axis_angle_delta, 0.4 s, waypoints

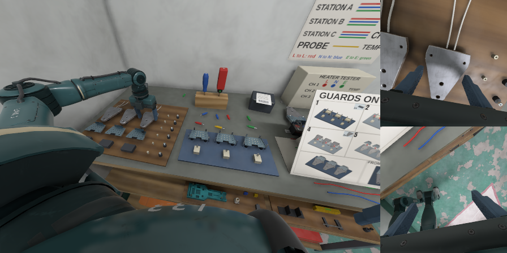R 346 -319 109, 0 0 -100, 0 -100 0, 110. L 445 488 37, 1 1 -100, 30 -95 0, 80. Base. Head 29 43. Camera 102 41 451, 64 36 -68, 49 -87 0

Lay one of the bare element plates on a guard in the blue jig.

right position: 0.0 0.0 0.0
left position: 0.0 0.0 -0.4
